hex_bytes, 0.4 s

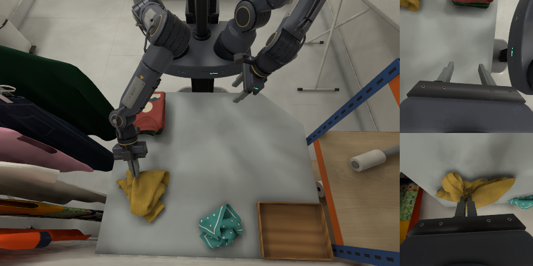R -258 766 191, 7 72 -69, 100 -2 7, 4. L 120 607 447, -42 91 2, 3 -1 100, 59. Base. Camera 817, -2 91 42, 100 2 0

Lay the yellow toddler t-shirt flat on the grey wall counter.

6958656A881E8CD98AFFF80080080080080080076A800800800
